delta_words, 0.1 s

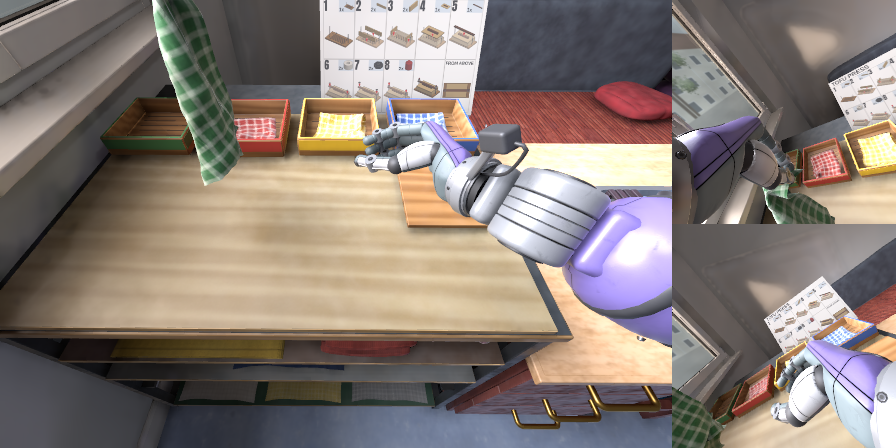R 46 245 337, -87 34 34, 36 0 93, 24, tips 15 27 124, 21 66 125, 4 66 125, -12 67 122. L -146 60 391, -9 97 22, 36 24 -90, 0, tips 15 -38 125, 21 -50 126, 4 -50 126, -13 -48 122. Base. Head 0 50. Camera 436, 0 77 64, 100 0 0

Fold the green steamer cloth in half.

R open 1t500500500i500500500m500500500r500500500 L right 0t506454473i497526486m501514492r500500500 B500500500 E500500
